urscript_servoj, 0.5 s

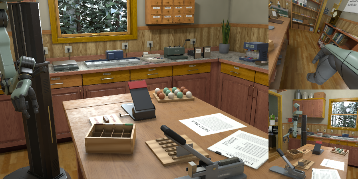R joints -76 10 117 -23 -91 56, 270 514 130, -8 29 -95, 95 31 2, 26, tips 20 25 148, 20 87 150, 8 52 90, -13 48 80. Torso joints 708. Base. Camera 982 1586 574, -80 -54 -27, -55 83 -2
servoj([-1.3251, 0.1717, 2.0395, -0.4001, -1.5932, 0.9735])
rq_move(197)
set_thumb([0.020, 0.025, 0.148])
set_index([0.020, 0.087, 0.150])
set_middle([0.008, 0.052, 0.090])
set_ring([-0.013, 0.048, 0.080])
set_torso([0.708])
set_base([0.000, 0.000, 0.0000])

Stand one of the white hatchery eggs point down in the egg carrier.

servoj([-1.3248, 0.1730, 2.0378, -0.4001, -1.5936, 0.9731])
rq_move(198)
set_thumb([0.020, 0.024, 0.149])
set_index([0.019, 0.087, 0.150])
set_middle([0.007, 0.053, 0.089])
set_ring([-0.013, 0.049, 0.080])
set_base([-0.093, 0.007, -0.1641])
